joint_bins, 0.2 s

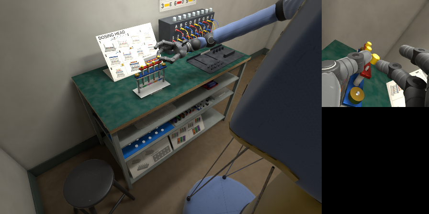R joints 56 63 -88 108 6 33 123, 717 -132 1009, 23 97 -1, 85 -20 49, 26, tips 0 -18 177, 15 51 178, -15 11 176. Torso joints 769. Base. Camera 73 542 1474, 50 -53 -68, -73 -69 -1

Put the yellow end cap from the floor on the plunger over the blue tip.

127 128 128 128 128 128 127 20 128 128 128 128 128 128 128 128 128 128 128 128 128
